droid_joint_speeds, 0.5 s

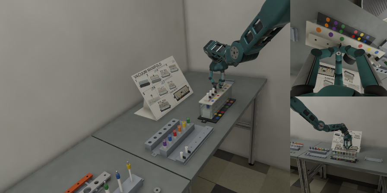R joints 13 37 52 -36 -72 -112, 583 -175 145, 1 1 -100, -26 96 1, 6, tips 0 -11 151, 10 6 151, -10 6 152. Torso joints 828. Base. Camera -323 682 674, 84 -36 -41, -45 -88 -15

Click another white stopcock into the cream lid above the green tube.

[0.00, -0.03, 0.09, 0.01, -0.05, -0.04, 0.94, 0.002, -0.024, 0.012, 0.033, 0.021, 0.019, -0.032, 0.020, 0.020, 0.000, 0.000, 0.000, 0.000]
